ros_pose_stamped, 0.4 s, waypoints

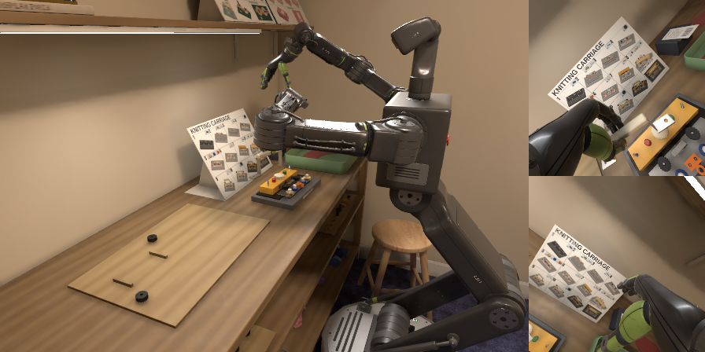R 563 -178 384, 0 0 -100, 100 0 0, 96, tips 15 -12 123, 21 106 124, 4 106 125, -13 107 122, -28 104 102. L 499 19 183, 0 0 -100, -96 27 0, 13, tips 15 -33 124, 23 -61 125, 6 -60 125, -10 -43 56, -22 -42 51. Base. Camera -41 1133 574, 42 -83 -37, -89 -45 -1
right_pose: {position: {x: 0.5632, y: -0.1784, z: 0.3841}, orientation: {x: -0.707, y: -0.707, z: 0.001, w: 0.000}}
right_gripper: {position: 0.0960}
right_thumb: {thumb_x: 0.0150, thumb_y: -0.0120, thumb_z: 0.1231}
right_index: {index_x: 0.0211, index_y: 0.1056, index_z: 0.1242}
right_middle: {middle_x: 0.0040, middle_y: 0.1063, middle_z: 0.1253}
right_ring: {ring_x: -0.0125, ring_y: 0.1067, ring_z: 0.1216}
right_little: {little_x: -0.0281, little_y: 0.1044, little_z: 0.1022}
left_pose: {position: {x: 0.4988, y: 0.0188, z: 0.1830}, orientation: {x: -0.605, y: 0.796, z: 0.000, w: 0.000}}
left_gripper: {position: 0.0127}
left_thumb: {thumb_x: 0.0155, thumb_y: -0.0329, thumb_z: 0.1244}
left_index: {index_x: 0.0235, index_y: -0.0609, index_z: 0.1255}
left_middle: {middle_x: 0.0062, middle_y: -0.0604, middle_z: 0.1251}
left_ring: {ring_x: -0.0098, ring_y: -0.0429, ring_z: 0.0560}
left_little: {little_x: -0.0218, little_y: -0.0418, little_z: 0.0507}
base: {forward: 0.0000, left: 0.0000, turn_left: 0.000}

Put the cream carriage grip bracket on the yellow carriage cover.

right_pose: {position: {x: 0.5627, y: -0.1803, z: 0.3842}, orientation: {x: -0.707, y: -0.707, z: 0.001, w: 0.000}}
right_thumb: {thumb_x: 0.0149, thumb_y: -0.0120, thumb_z: 0.1231}
left_pose: {position: {x: 0.4883, y: -0.0472, z: 0.1640}, orientation: {x: -0.689, y: 0.724, z: -0.001, w: -0.003}}
left_gripper: {position: 0.0005}
left_thumb: {thumb_x: 0.0172, thumb_y: -0.0523, thumb_z: 0.1174}
left_index: {index_x: 0.0219, index_y: -0.0519, index_z: 0.1226}
left_middle: {middle_x: 0.0057, middle_y: -0.0509, middle_z: 0.1206}
left_ring: {ring_x: -0.0099, ring_y: -0.0432, ring_z: 0.0559}
left_little: {little_x: -0.0212, little_y: -0.0410, little_z: 0.0513}
